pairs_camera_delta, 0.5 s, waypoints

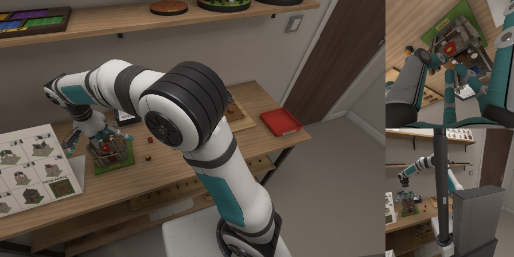R -352 43 677, -4 58 82, -32 -78 54, 19, tips 0 -17 146, 109 -35 133, 10 14 146, -10 14 146, -109 -35 133. Base. Head -18 49. Camera 716, 0 -65 -76

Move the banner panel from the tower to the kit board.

position x=-3 y=+10 z=+9 rotation rx=-0.2 ry=-0.8 rz=-0.8 grip=+1 thumb thumb_x=+0 thumb_y=+0 thumb_z=+0 index index_x=+4 index_y=-1 index_z=-4 middle middle_x=+0 middle_y=+0 middle_z=+0 ring ring_x=+0 ring_y=+0 ring_z=+0 little little_x=-4 little_y=-1 little_z=-4 | base forward=+0 left=+0 turn_left=+0.0 | head pan=+0.1 tilt=+0.0
